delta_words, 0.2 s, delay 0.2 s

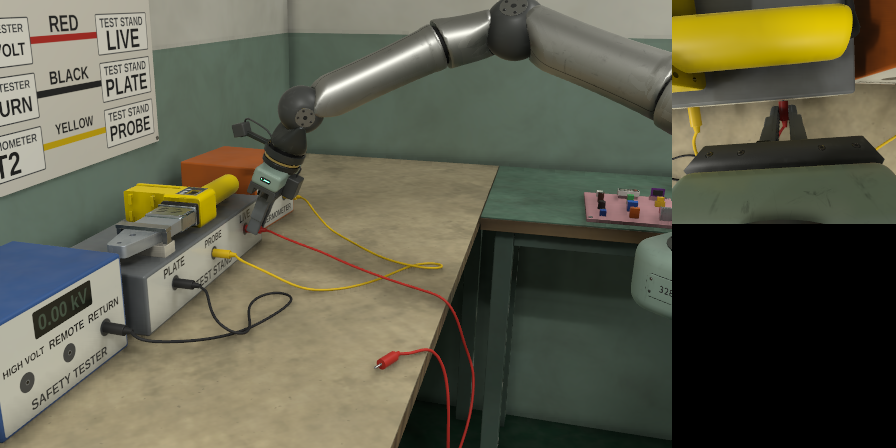R -138 381 1199, -37 92 13, 27 -3 96, 13. Base. Camera 439, 0 30 95, 100 0 0

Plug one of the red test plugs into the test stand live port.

R left 10 down 1 away 2 tipleft 1 close 13 B500500500
